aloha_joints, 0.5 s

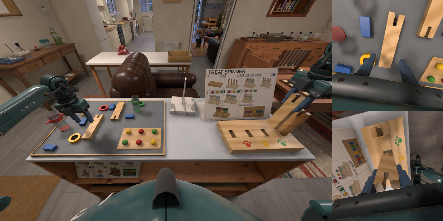R joints 115 71 -109 77 -83 97 -87, 459 -508 1061, 0 0 -100, -100 -4 0, 44. L joints 56 59 -49 84 -107 97 18, 492 411 934, 2 -3 -100, 0 -100 3, 58. Torso joints 413. Base. Camera 113 0 1347, 74 0 -67, 0 -100 0
[0.971, 1.036, -0.851, 1.474, -1.863, 1.693, 0.306, 0.53, 2.016, 1.239, -1.908, 1.346, -1.448, 1.685, -1.522, 0.40, 0.413, 0.000, 0.000, 0.000]

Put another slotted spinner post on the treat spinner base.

[0.872, 1.034, -0.880, 1.478, -1.900, 1.575, 0.325, 0.53, 2.016, 1.239, -1.908, 1.346, -1.448, 1.686, -1.522, 0.31, 0.413, 0.000, 0.000, 0.000]
